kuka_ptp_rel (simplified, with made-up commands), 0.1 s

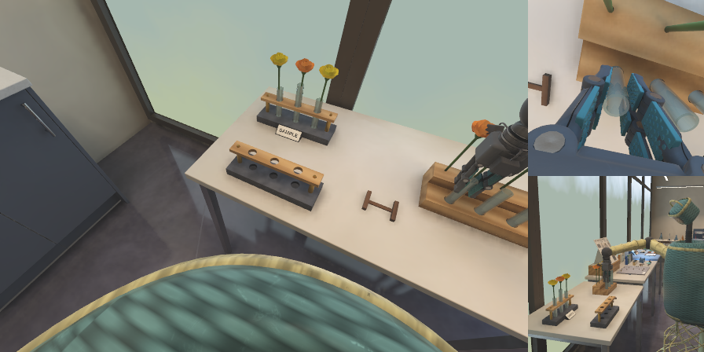R joints 112 61 68 116 98 84 -124, 658 -310 116, 0 -1 -100, -8 -100 1, 21. Torso joints 519. Camera 119 30 601, 57 25 -79, 41 -91 0

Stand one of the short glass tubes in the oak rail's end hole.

PTP_REL {A1 0.79, A2 -0.08, A3 0.47, A4 -0.13, A5 0.85, A6 0.91, A7 -0.05}
GRIP(0.1)
